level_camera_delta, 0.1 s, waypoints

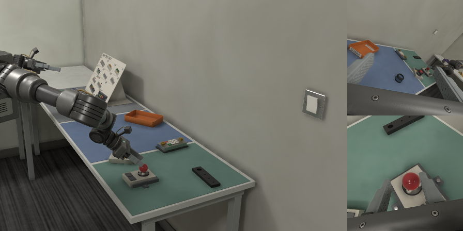R -118 743 1458, 76 64 9, 13 -1 -99, 51. L -642 509 2071, 96 7 -26, -22 -35 -91, 110. Base. Camera 826, 1 35 94, 100 -3 0

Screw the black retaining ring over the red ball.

R492473517496497503500 L501500501 B500500500
